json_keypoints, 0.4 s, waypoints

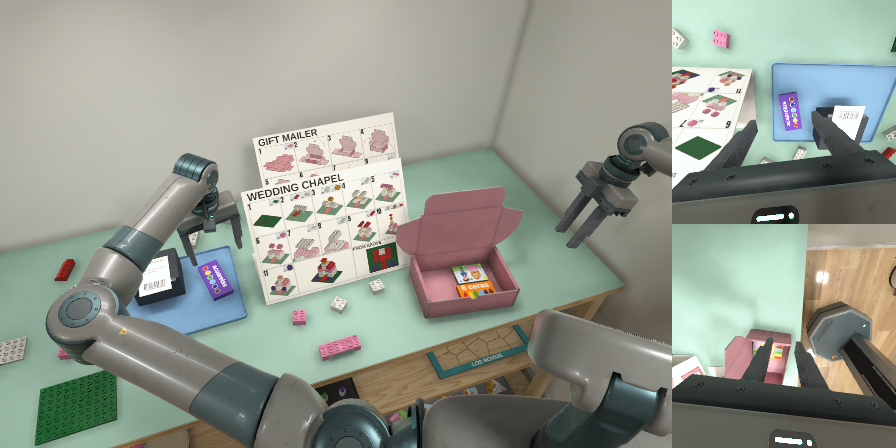R 648 -203 213, -8 25 -97, -96 -29 0, 41. L 540 617 165, 11 7 -99, -60 80 -1, 101. Base. Camera -167 222 987, 71 10 -70, 13 -99 -1
{"right": {"points": [656.7, -232.5, 328.6, 676.6, -194.0, 212.7, 618.5, -211.4, 212.8]}, "left": {"points": [527.6, 608.3, 283.8, 504.2, 665.4, 164.4, 576.5, 568.3, 165.2]}, "base": [0.0, 0.0, 0.000]}

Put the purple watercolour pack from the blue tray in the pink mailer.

{"right": {"points": [656.5, -232.8, 328.6, 676.8, -194.5, 212.7, 618.6, -211.9, 212.7]}, "left": {"points": [556.8, 650.6, 229.3, 531.9, 708.5, 110.7, 607.3, 613.9, 110.3]}, "base": [-0.2, 0.3, 0.000]}
